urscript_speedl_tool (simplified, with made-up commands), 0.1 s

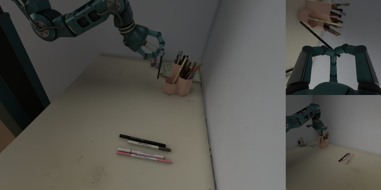R 87 250 557, 86 50 8, 51 -82 -26, 2, tips 0 -5 134, 10 6 137, -10 6 137. Camera 479, 3 64 77, 100 -5 0

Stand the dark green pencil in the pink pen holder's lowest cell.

speedl(in_tool([0.106, 0.058, 0.064, 0.30, 0.53, -1.06]), a=5)
rq_move(255)
set_thumb([0.000, 0.000, 0.000])
set_index([0.000, 0.000, 0.000])
set_middle([0.000, 0.000, 0.000])
